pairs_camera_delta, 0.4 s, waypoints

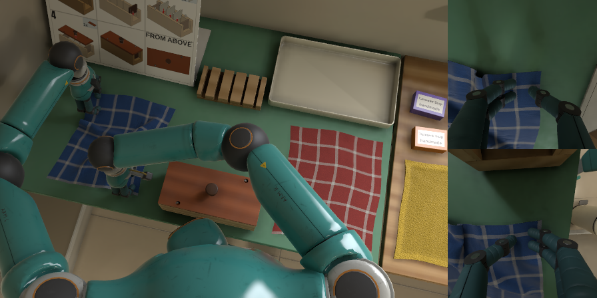R -245 79 1136, 1 30 95, -23 93 -29, 17, tips 0 -18 145, 12 17 147, -12 16 147. L -354 -133 1204, 0 31 95, 21 -93 30, 19, tips 0 18 145, 12 -18 147, -12 -18 147. Base. Camera 1121, -1 -31 -95

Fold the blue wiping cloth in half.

R: position x=+0 y=+4 z=+3 rotation rx=-0.3 ry=+0.3 rz=+0.6 grip=+1 thumb thumb_x=+0 thumb_y=+0 thumb_z=+0 index index_x=+0 index_y=+0 index_z=+0 middle middle_x=+0 middle_y=+0 middle_z=+0 | L: position x=+0 y=-1 z=+5 rotation rx=+0.1 ry=+0.0 rz=+0.6 grip=+1 thumb thumb_x=+0 thumb_y=+0 thumb_z=+0 index index_x=+0 index_y=+0 index_z=+0 middle middle_x=+0 middle_y=+0 middle_z=+0 | base forward=+0 left=+0 turn_left=+0.0
